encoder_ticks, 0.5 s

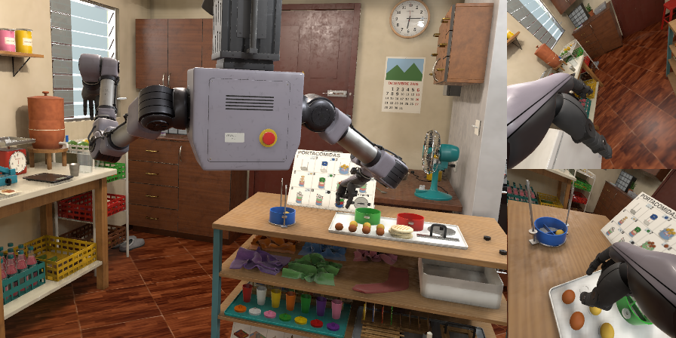R joints 6 57 85 78 -60 -17, 484 -546 895, -4 19 -98, 98 19 0, 20, tips 15 22 124, 23 71 125, 5 44 74, -11 40 66, -27 38 59. L joints 57 26 95 27 -115 3, 592 425 1214, 0 0 -100, -100 0 0, 96, tips 15 12 123, 26 -105 124, 5 -106 125, -16 -106 122, -40 -102 103. Torso joints 789. Base. Camera -1215 258 1357, 96 -23 -18, -23 -97 4
2114,2694,3012,2930,1363,1855,20,15,22,124,23,71,125,5,44,74,-11,40,66,-27,38,59,2696,2348,3131,2359,744,2077,96,15,12,123,26,-105,124,5,-106,125,-16,-106,122,-40,-102,103,789,0,0,2048

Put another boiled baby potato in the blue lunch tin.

2312,2609,2678,2908,1291,1665,20,15,22,124,22,70,125,5,44,74,-11,40,65,-27,38,59,2696,2349,3131,2359,744,2077,96,15,12,123,26,-105,124,5,-106,125,-16,-106,122,-40,-102,103,789,0,0,2048
